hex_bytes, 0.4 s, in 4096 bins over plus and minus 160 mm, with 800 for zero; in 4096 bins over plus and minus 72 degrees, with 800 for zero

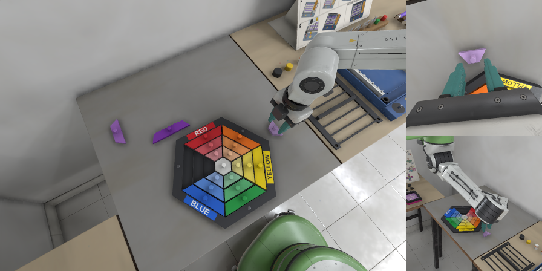R 232 550 286, 0 100 -1, 49 -1 -87, 38. Base. Head -45 66. Camera 607, 0 91 41, 100 0 0

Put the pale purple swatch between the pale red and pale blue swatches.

83C7F283D80580682298F800800800800800
